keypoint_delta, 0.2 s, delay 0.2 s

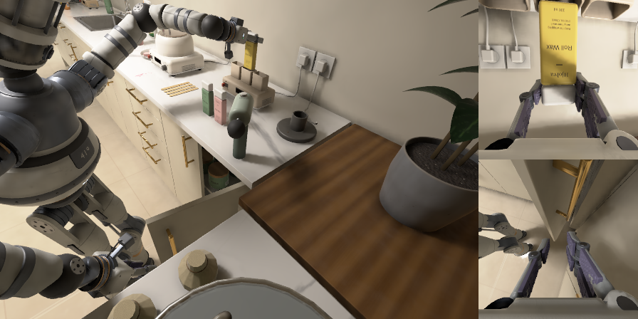R -220 627 265, 27 87 42, 85 0 -53, 30. L 68 244 992, 62 29 73, -76 0 65, 50. Camera 1404, 3 66 75, 100 -5 0

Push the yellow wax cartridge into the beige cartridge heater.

R500500500 L501507501506501494492501506
